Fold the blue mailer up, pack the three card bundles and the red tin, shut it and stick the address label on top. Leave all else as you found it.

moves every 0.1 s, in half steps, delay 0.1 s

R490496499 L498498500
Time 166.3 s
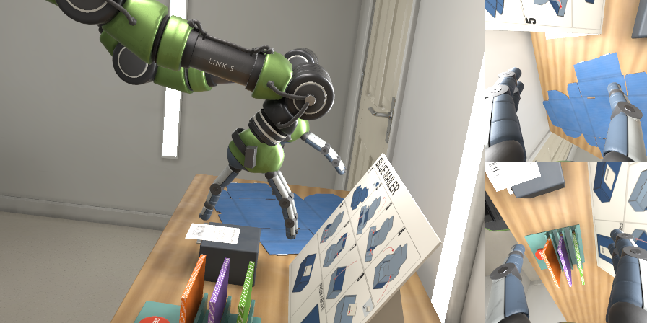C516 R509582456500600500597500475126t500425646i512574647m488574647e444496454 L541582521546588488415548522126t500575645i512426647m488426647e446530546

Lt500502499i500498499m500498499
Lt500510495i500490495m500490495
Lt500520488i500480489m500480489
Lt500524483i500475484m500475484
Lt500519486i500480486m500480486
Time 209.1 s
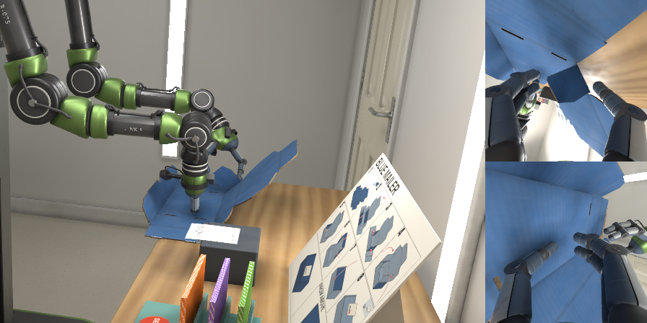C516 R481617578502565576496424565024t500479645i512519647m488520646e394556540 L496613611506568427595519525082t500551645i512451646m488451646e390559648

L493530451496500498500
L489522459495500492500
Rt500481504 L483514470495500487500
L474502481495498476500
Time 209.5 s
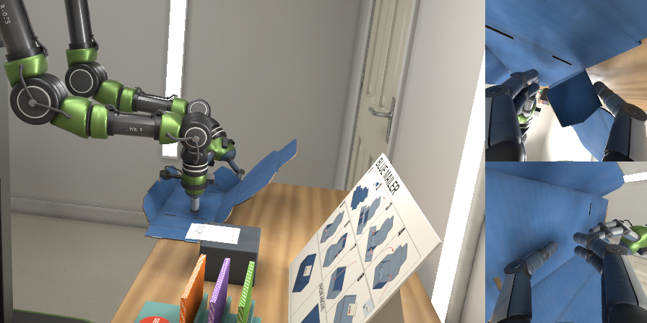C516 R481617577502565576496424565024t500479645i512519647m488520646e394556540 L495618604507566426595517525083t500551645i512451646m488451646e390559647

L469490489499498470500
L471490493507498469500
L477496494515500472500t500498501
Rt500481503 L485504496520502478500
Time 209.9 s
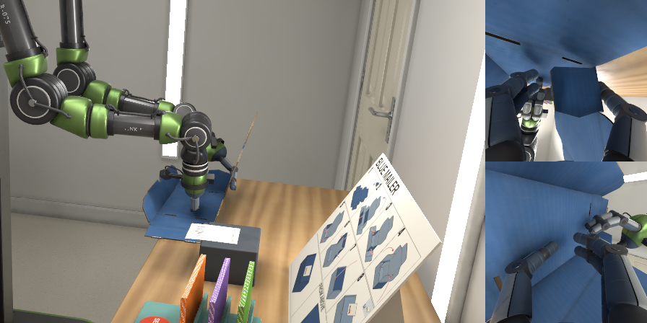C516 R481617577502565576496424565024t500479646i512519647m488520646e394556540 L491617602518565426597502526084t500553645i512451646m488451646e381560647

R494510499 L490510497520504482500t500497501
R494500497 L494510497515504488500t500496501
R493486493t500481502 L496506496509502493500
R493476489 Lt500496500
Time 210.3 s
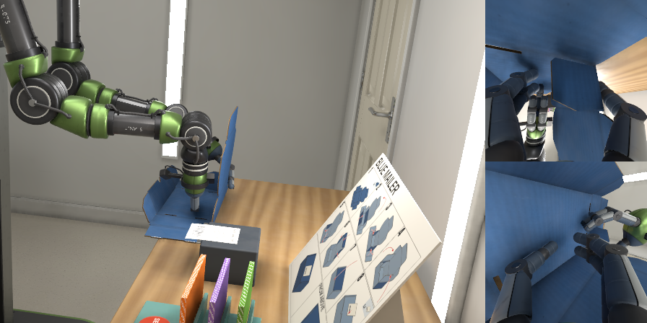C516 R481617577502565576497424565026t500477647i512519647m488520646e394556540 L490618602524570432597490524084t500552646i512451646m488451646e377560648

R495472489t500486501
R495480492t500492500
R498488496t500499500
Rt500512498 L496506500i500499501
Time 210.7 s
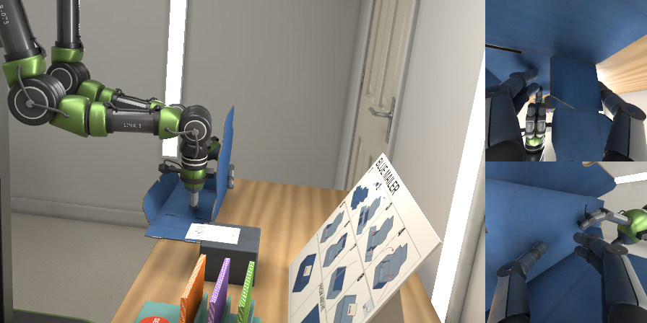C516 R480613576501565576497424565040t500462648i512519647m488520646e393556539 L490618602524570433597490524082t500550646i512451646m488451646e376560648

Rt500515498
Rt500514498
Li500499501
R495494492500498496500t500493499i500511500m500511500 L496506498503500494500t500499500
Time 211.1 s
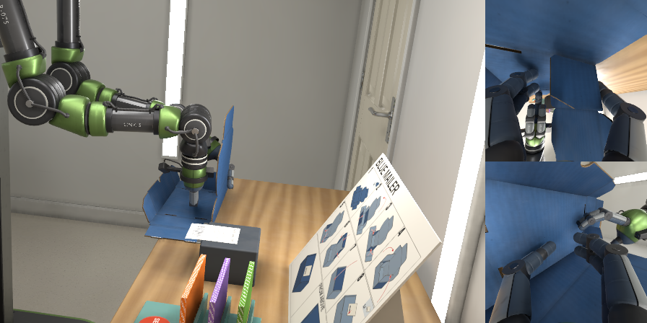C516 R480613576501565576497424565026t500477646i512519647m488520646e393556539 L490618602524570433597490524082t500550646i512451646m488451646e376560648

R489488477498496486500t500482500i500519500m500519500 L494504499504500485500
R483478456497492472500t500482500i500519500m500518500 L492502497508500479500
R478466430495488456500m500512500 L491500495508500477500
R483452413492484443500 L491502495508500479500
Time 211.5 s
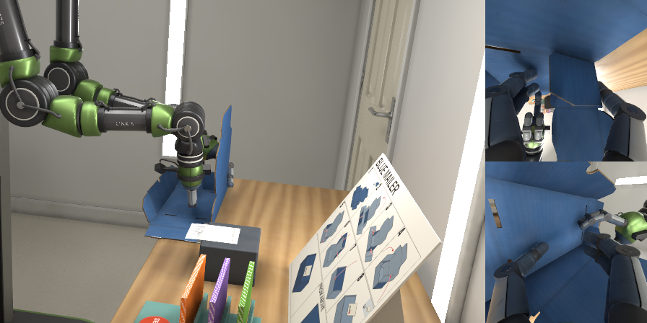C516 R478611571505566575488426566057t500462646i512536647m488536647e389557539 L489617602528570434596484524083t500550646i512449646m488451646e375560648

R496444406487480435500
R519446411483478437500 L495510494507500489500t500499500
R544458425482476444500 Lt500499500
R560478443481474454500 Lt500499500i500500502
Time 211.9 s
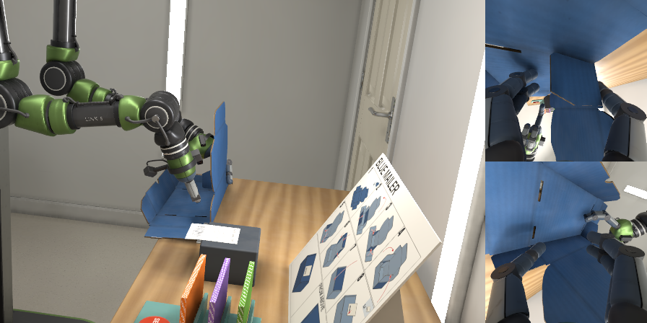C516 R479602557520567572456440567063t500459646i512540647m488539647e375559537 L489616602532569435595479525083t500550646i512450646m488451646e372559649

R566500461484472466500 Lt500499500
R556518474492476479500 Lt500499500
R538534480501480494500 Lt500499500
R518542484509486505500 Lt500499500
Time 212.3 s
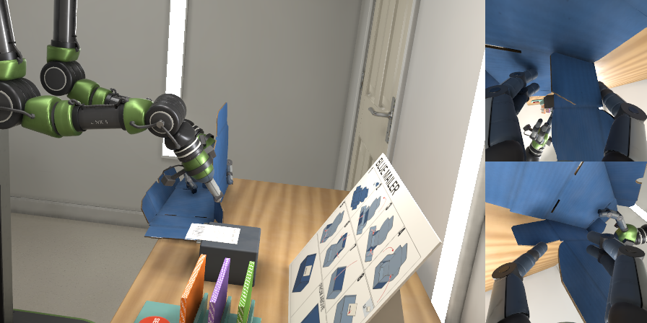C516 R489602550522568570436455563060t500463645i512540647m488539647e380559536 L489616602532569434595480525084t500551645i512450647m488451646e372559649

R503542488512492515500t500495500 Lt500499500i500501501
R487532493512498515500t500496500
R469522495509504513500 L495510494
R452512503507512511500t500498500 Lt500498500
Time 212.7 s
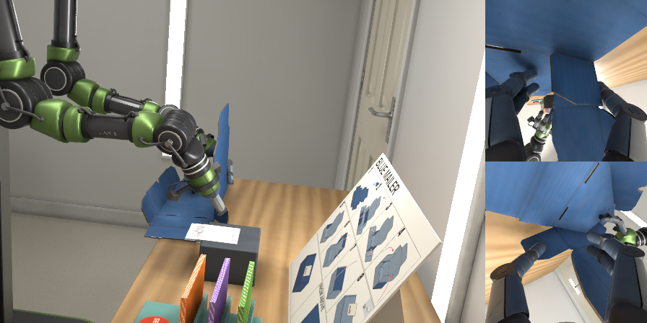C516 R489608548514565575437448557064t500459645i512540647m488539647e386558534 L489616602532569435595480525084t500552645i512450647m488451646e372559649

R438502519507522513500
R436496539508528515500t500501500
R444494558510532515500 Li500502501
R466494572510532515500 Lt500497500
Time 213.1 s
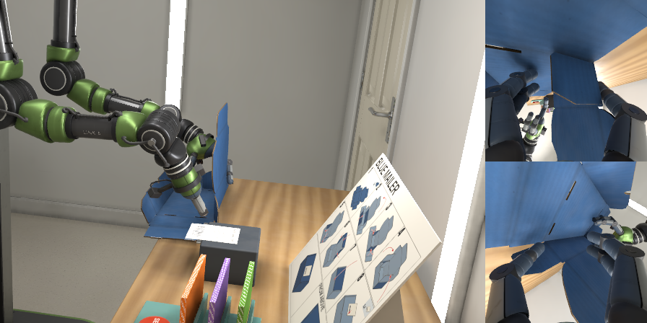C516 R480609552519563576448441562065t500458645i512540647m488539647e377559536 L489616602532568435595479525084t500552645i512450647m488451646e372559649

R489494580512532515500t500501500 Lt500497501
R513496579511532513500
R536496573511530513500
R549498559509528511500
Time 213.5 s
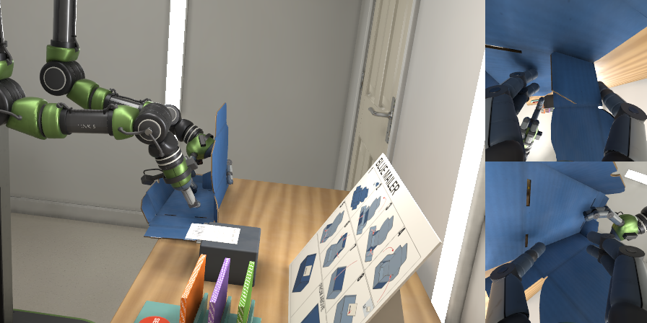C516 R479608565528560575466433566064t500459645i512540647m488539647e371560537 L489616602533568435595479525084t500551646i512450646m488451646e372559649

R553498541509524509500
R541500526507518507500
hold
R500490502
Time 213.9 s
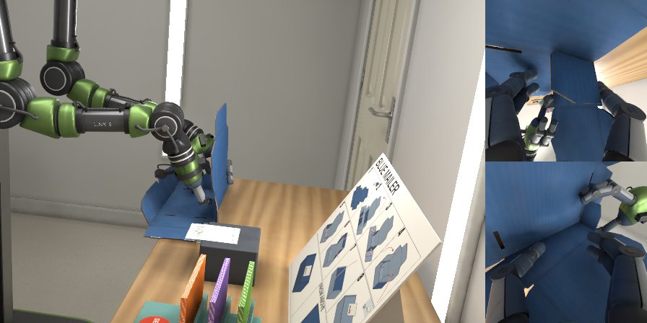C516 R487608572535558574478429567064t500459645i512540647m488539647e377559538 L489616602532568435595479525083t500551646i512450646m488451646e372559649

R477472496
R465454490
R464440486502498502500
R460442480505498506500
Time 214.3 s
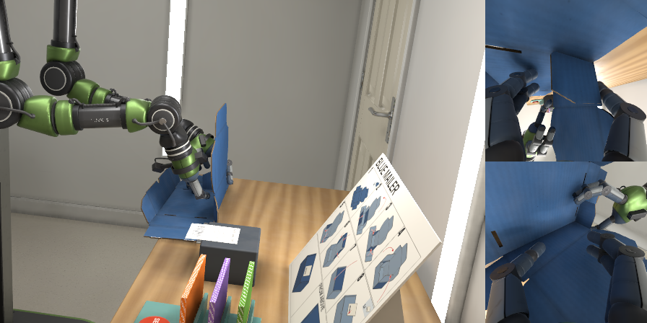C516 R484603571535558573479428567064t500459645i512540647m488539647e375559538 L489616602532568435595479525083t500551646i512450646m488451646e372559649

R451456475509494509500
R426474466514492517500 Lt500497500i500502502
R399484455520486522500
R375490445527484527500
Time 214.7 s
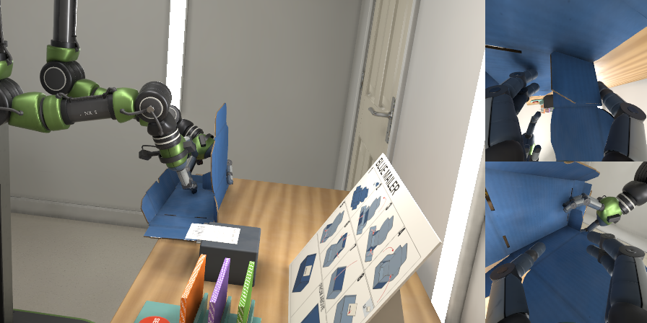C516 R474596567529556577482424562064t500459645i512540647m488539647e370560538 L489616602532568434595479525083t500551646i512450647m488451646e372559649

R363494440533482527500 Li500503501
R371504444535484524500 Lt500498500
R392518451532488517500
R423536460527492505500
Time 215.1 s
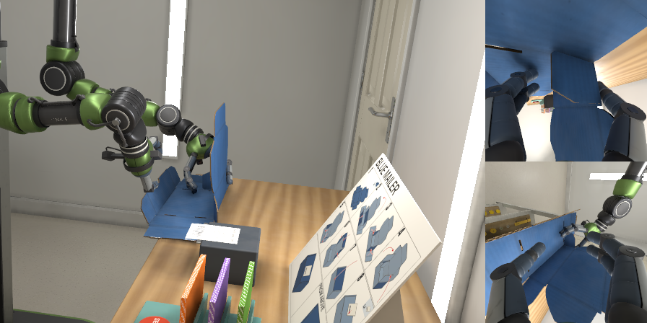C516 R453595557515545588489412546064t500459645i512540647m488539647e361560539 L489616602532568435595479525083t500550646i512450647m488451646e372559649

R452554469523498493500 Lt500498500
R481560474518504484500
R504556477512508483500
R522538482502506484500
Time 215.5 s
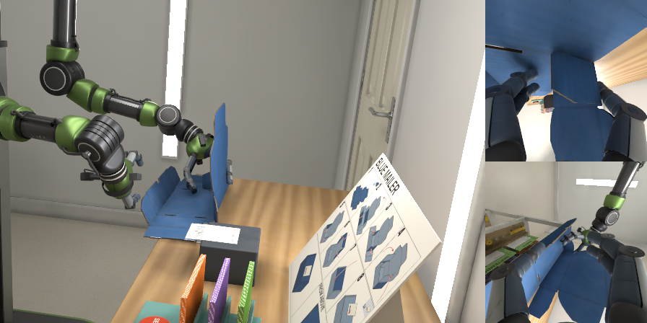C516 R445603552515532594485407534064t500459645i512540647m488539647e357559542 L489616602532568435595479525083t500551645i512450647m488451646e372559649

R539518486492500485500
R552498496484490486500
R566486513476482484500 Lt500498500
R566482535472476483500 Li500502500
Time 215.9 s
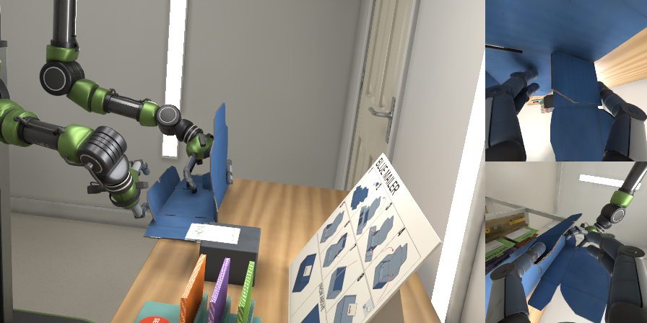C516 R451606550517534593476410537063t500459645i512540647m488539647e360559541 L489616602532568435595479525083t500551645i512450647m488451646e372559649

R559484558470472481500
R540490574472472483500
R517496585474470483500 Lt500498500i500502501
R497504579478472486500
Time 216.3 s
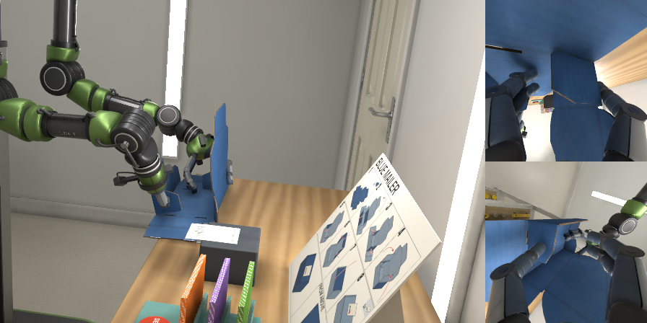C516 R460604560506548588462420546064t500459645i512540647m488539647e366560538 L489616602532568435595479525083t500551645i512450646m488451646e372559649

R483508566483476488500
R479508545487484491500
hold
R494490503 Lt500499501i500502502
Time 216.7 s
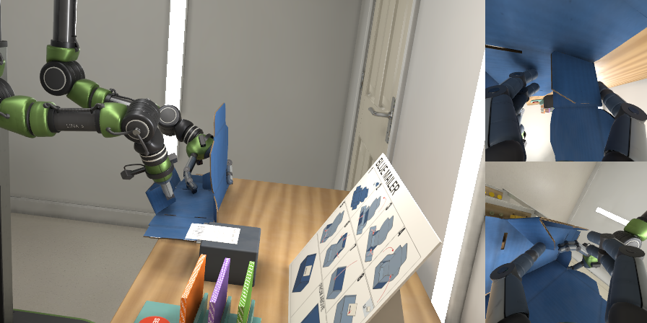C516 R458606570498557582450428549064t500459645i512540647m488539647e365560538 L489616602533568435594479525083t500551645i512450646m488451646e372559649

R506466485t500501500
R507444475
R499434476 L498510496
R492444481 Lt500498500
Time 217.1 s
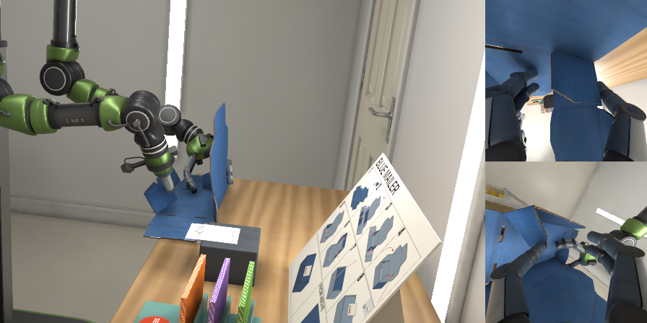C516 R459600568499557582450429549063t500459645i512540647m488539647e365560538 L489616602532568435595479525084t500551646i512450647m488451646e372559649

R491464491
hold
Lt500498500
hold
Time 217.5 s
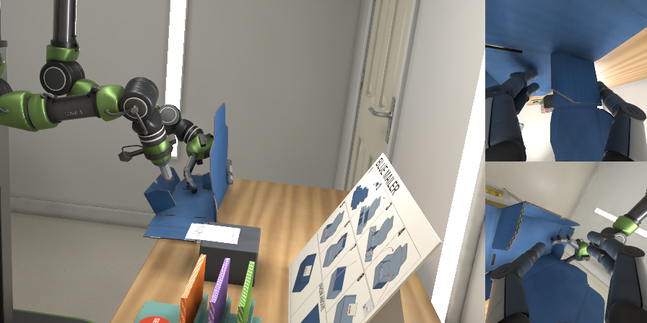C516 R457594566498557582450429549063t500460645i512540647m488539647e364560538 L489616602532568435595479525083t500551646i512450647m488451646e372559649

hold
hold
hold
R515502486497498494500
R531506470495496487500 Li500502501
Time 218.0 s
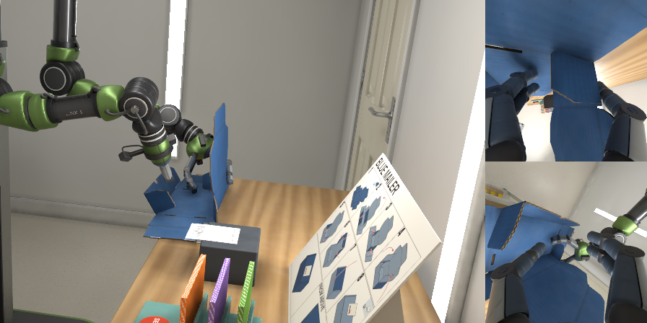C516 R457594566498557582450429549063t500460645i512540647m488539647e364560538 L489616602532568435595479525083t500551646i512450647m488451646e372559649

R557510448491496475500
R575516428488496467500
R591520414486494461500
R601522409483494458500
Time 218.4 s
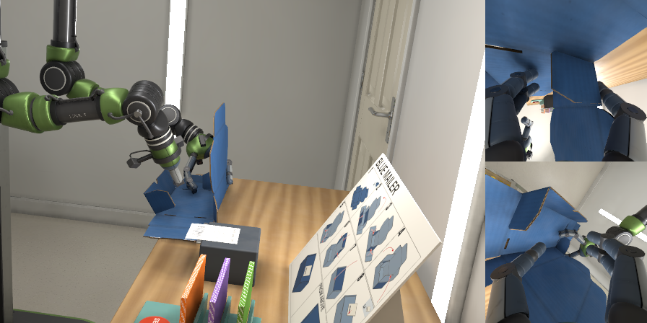C516 R465595559503560580441437550063t500460645i512540647m488539647e369560537 L489616602532568435595479525083t500551646i512450647m488451646e372559649

R600516425483494458500
R593510448488494461500t500499500
R580508477495494470500
R566512499500496480500
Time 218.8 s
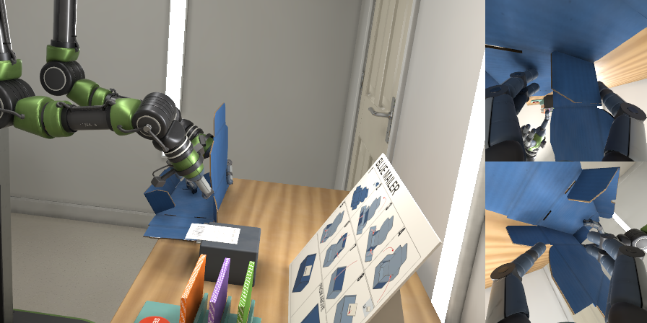C516 R482599546514565575426456552063t500460645i512540647m488539647e377559535 L489616602532568435595479525083t500551646i512450647m488451646e372559649

R550528513508500495500
R534542516513506509500
R517550512516510516500 Li500502500
R503546506514512519500
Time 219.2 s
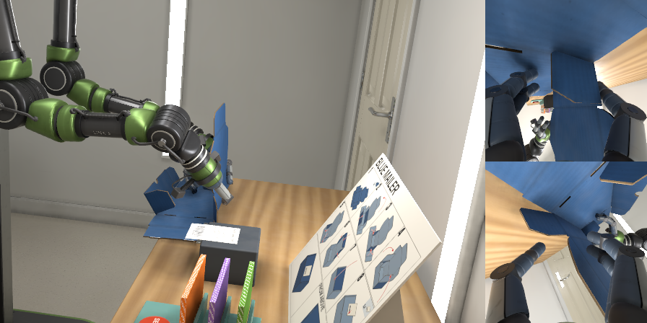C516 R492602547517561577423459549064t500459645i512540647m488539647e385558533 L489616602532568435595479525083t500551646i512450647m488451646e372559649

R481534496506512517500
R461522492500512516500 Lt500499500i500502501
R445510498498516516500
R439500509500522518500
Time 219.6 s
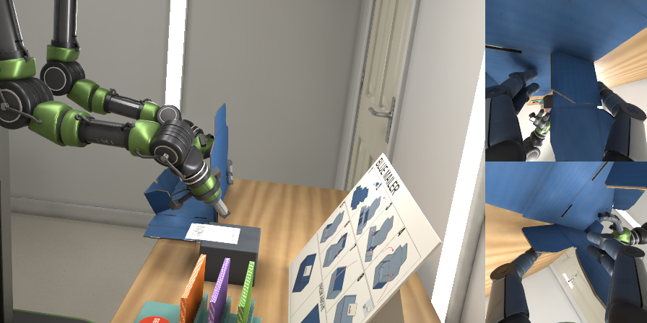C516 R490609547516559579432449552064t500459645i512540647m488539647e386558533 L489616602533568435595479525083t500551646i512450646m488451646e372559649

R439496529502528522500
R445494546505532524500t500501500
R459494563504534522500
R476496573504534520500 Li500502502
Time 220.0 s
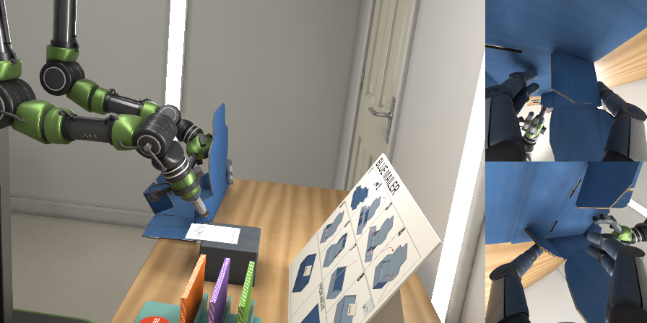C516 R480609550521561577446442561065t500458645i512540647m488539647e375559536 L489616602533568435594479525083t500551645i512450646m488451646e372559649

R496496577506534517500
R516496575506534517500t500503500 Li500503502
R533496567508532515500
R549496559507530513500
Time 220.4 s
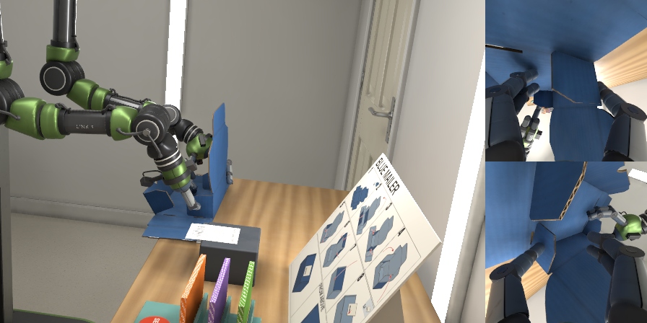C516 R479608562529561573466435568065t500458645i512540647m488539647e370560538 L489616602532569435595479525083t500551645i512450647m488451646e372559649

R553498545507526509500
R549498529505522508500
R532498515504514504500
R513496505 Li500502501
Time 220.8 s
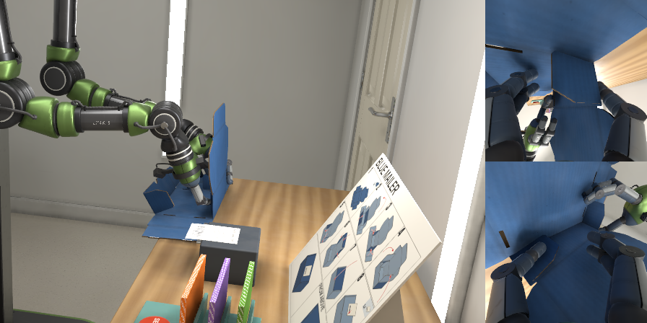C516 R487608571537561570482431570062t500460645i512540647m488539647e377559538 L489616602532569435595479525083t500551645i512450647m488451646e372559649

R490478499 Lt500498500
R471458495
R465442492500500498500
R471438489t500499500 Lt500497500
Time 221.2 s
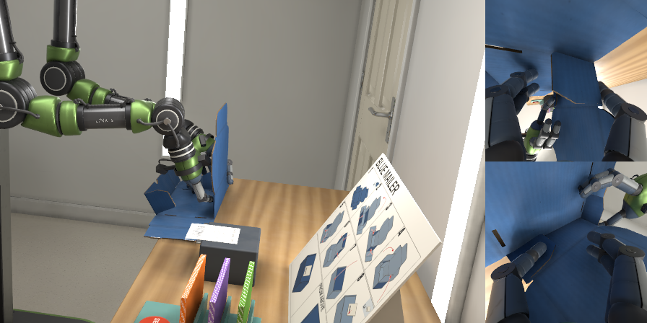C516 R487605571539560570485430569062t500460645i512540647m488539647e376559538 L489616602532568435595479525084t500552645i512450647m488451646e372559649

R483452492
hold
hold
hold
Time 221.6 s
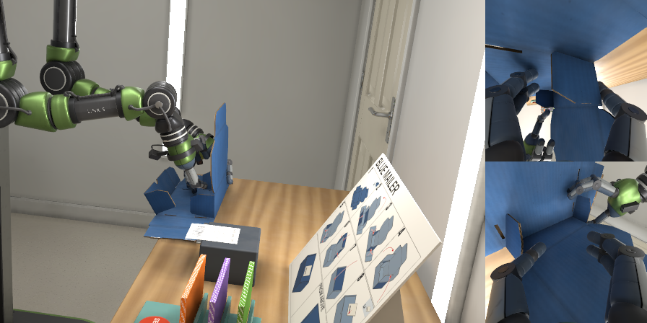C516 R483597570539560569484430570063t500460645i512540647m488539647e373560538 L489616602533568435595479525083t500551645i512450647m488451646e372559649

hold
hold
hold
hold
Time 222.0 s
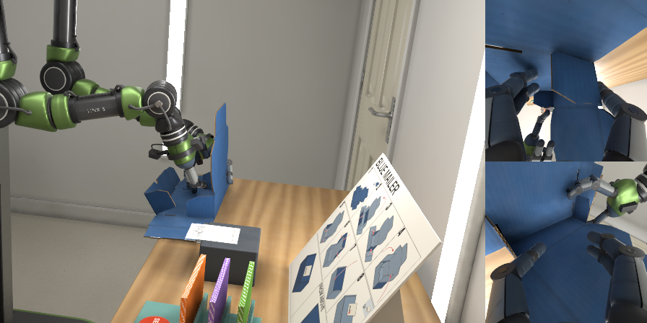C516 R483597570539560570484430570063t500460645i512540647m488539647e373560538 L489616602532568435595479525083t500551645i512450647m488451646e372559649

Lt500498501
R496498500506502501500t500502500i500498500m500498500
R488496503519506504500t500506500i500496500m500496500
R476492505535512508500t500502500i500498500m500498500
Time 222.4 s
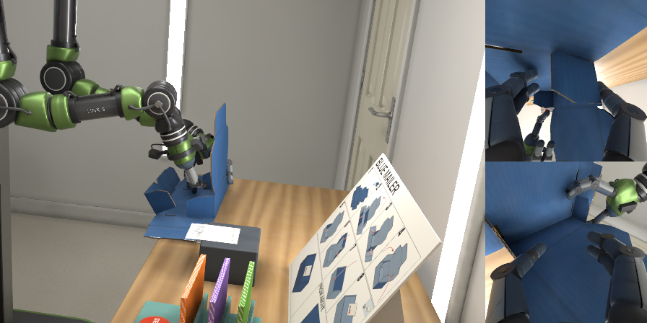C516 R483597570539559570485429568062t500460645i512539647m488539647e373560538 L489616602532568435595479525083t500551646i512450647m488451646e372559649

R463490508552516512500t500506499i500495499m500495499
R453486511566522517500t500498500i500500499m500501500
R445486512575524520500i500501500m500501500
R443484512581526521500 Lt500498500
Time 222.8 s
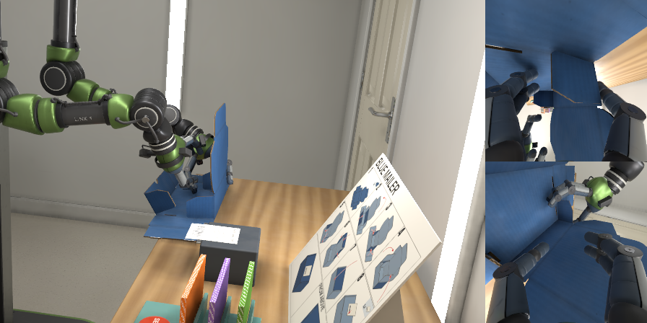C516 R477595572543540581497411545055t500464645i512536646m488536646e368560538 L489616602533568435594479525083t500551646i512450647m488451646e372559649

R441484512581526521500
R441488512581528521500
R441490510581528523500 Li500502500
R439498509581528525500
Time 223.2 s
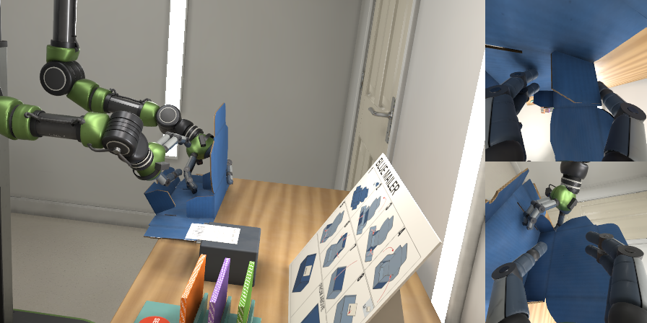C516 R467592574553507584513401500059t500461645i512538647m488537646e357559539 L489616602533568435594479525083t500551646i512450647m488451646e372559649

R438506507581528525500
R438518501579528526500 Li500502501
R439530495579530526500 Lt500498500
R440544482577532526500
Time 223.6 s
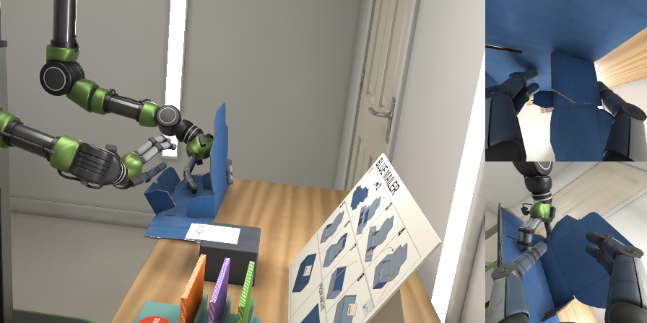C516 R458592575567479571523415453059t500461645i512538647m488537646e347557542 L489616602533568435594479525083t500551646i512450646m488451646e372559649

R441558472575536528500
R443568458571536528500
R448574447570538529500
R459580436566540529500
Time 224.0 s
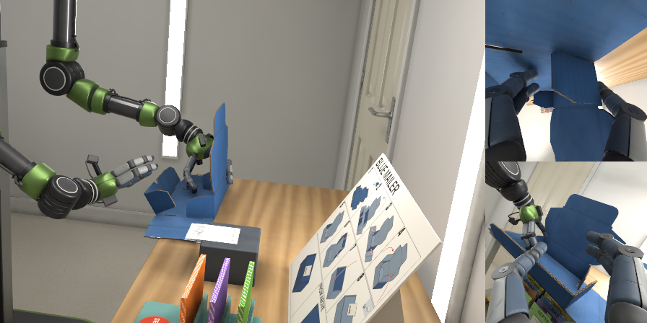C516 R448601569583466544521447418059t500461645i512538647m488537646e341556543 L489616602533568435594479525083t500551645i512450646m488451646e372559649

R474588424564542531500
R489594415560542532500
R500598409556544532500
R507590415549540529500
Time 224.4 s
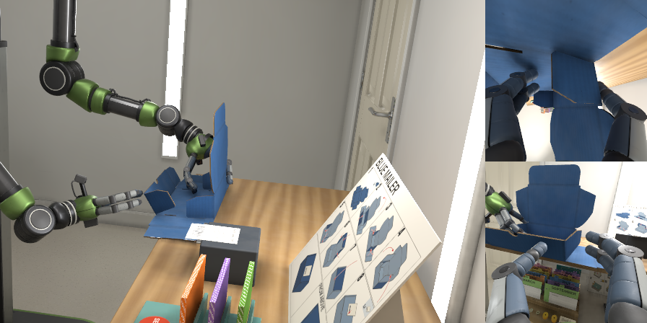C516 R444616556595472511506483402059t500461645i512538647m488537646e344557542 L489616602533568435594479525083t500551645i512450646m488451646e372559649

R508578427541536524500
R514558444530526517500 Li500502502
R522538461519518512500
R535522474511508507500
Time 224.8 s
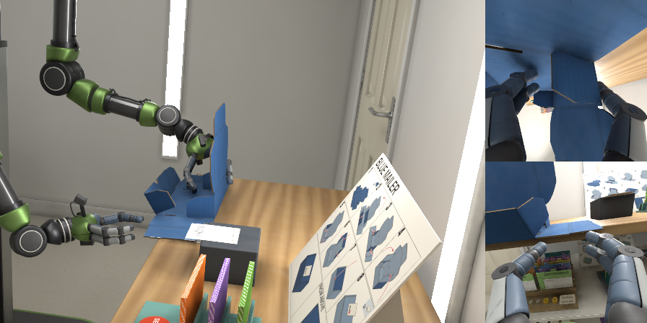C516 R446629544598485488488505401059t500461645i512538647m488537646e355559540 L489616602533568435594479525083t500551645i512450647m488451646e372559649

R548512483
R553502488496500504500
R543492491485498506500 Li500501501
R527480493469496511500
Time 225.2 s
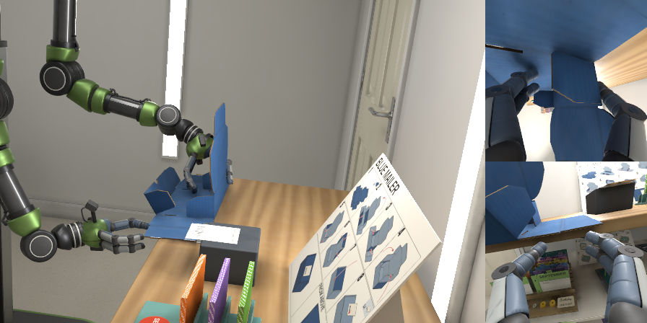C516 R454631541598488485486506401059t500461645i512538647m488537646e363560539 L489616602532568435595479525083t500551645i512451647m488451646e372559649

R513468491454496517500
R505456493442496524500
R502446500437496533500
R501442506440496537500i500499500 Li500501500
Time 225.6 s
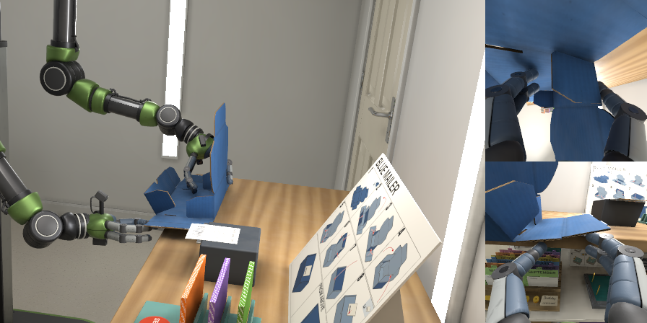C516 R456626540599495491490479403059t500461645i512538647m488537646e350558542 L489616602532568435595479525083t500551645i512451647m488451646e372559649

R499446510448494538500i500499500
R497454510456490535500
R495462511462484536500
R493466513468476540500i500499500
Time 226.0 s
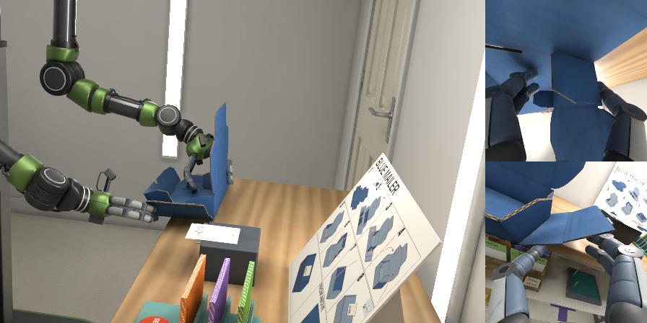C516 R456619543599515494502451413059t500461645i512538647m488537646e333553545 L489616602533568435594479525083t500551645i512450646m488451646e372559649

R492466515473468547500t500501500
R490466515480462556500
R490466515487460562500t500502500
R490468515497462565500
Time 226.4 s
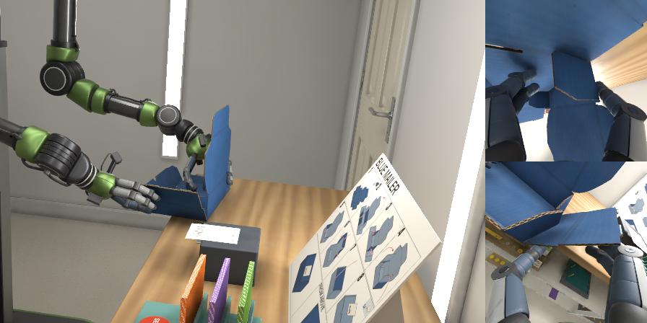C516 R454613546591541508532443425060t500461646i512537647m488537646e330552546 L489616601532569435595479524084t500551645i512448646m488451646e372559649

R490468517507470562500t500502500 Li500504502
R492468523516478555500 Li500505502
R497468528521486546500
R501476532519492530500t500499500
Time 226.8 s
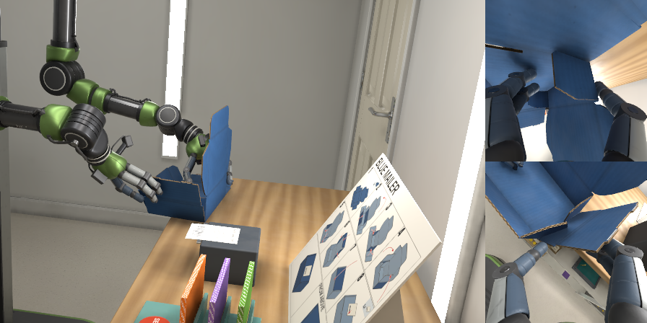C516 R452609549571567523560461430058t500462646i512537647m488537646e339555545 L489616602532569436595478524084t500551645i512448646m488451646e372559649

R503482530509500513500t500499500 Li500506501
R507492529497506490500
R509498527484510467500
R513502525474510450500
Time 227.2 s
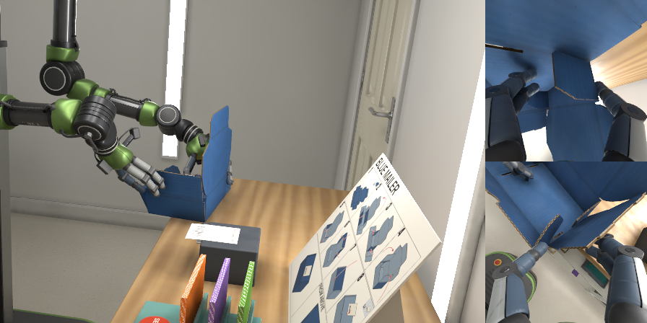C516 R453606553567570525562467429058t500463645i512538647m488537646e343557542 L489616602532569436595478524084t500551645i512449646m488451646e372559649

R515502523463506440500 Li500507501
R516498520455500438500t500498500
R516496518450490447500
R514492521448480463500
